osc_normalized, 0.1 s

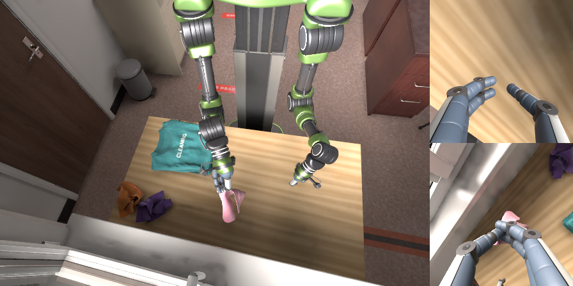R 617 -32 1152, 46 0 -89, -63 -71 -33, 0, tips 0 -1 143, 12 -1 145, -12 4 147. L 449 269 902, 0 0 -100, 71 -71 0, 18, tips 0 18 146, 12 -17 147, -12 -17 147. Base. Camera 840 93 2022, -41 -20 -89, -22 97 -11

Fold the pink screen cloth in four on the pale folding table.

[-0.001, 0.003, 0.001, 0.000, 0.000, 0.000, 1.00, 0.000, 0.000, 0.000, 0.000, 0.000, 0.000, 0.000, 0.000, 0.000, -0.001, 0.003, 0.000, 0.000, 0.000, 0.000, 0.72, 0.000, 0.000, 0.000, 0.000, 0.000, 0.000, 0.000, 0.000, 0.000, 0.001, 0.126, 0.000]
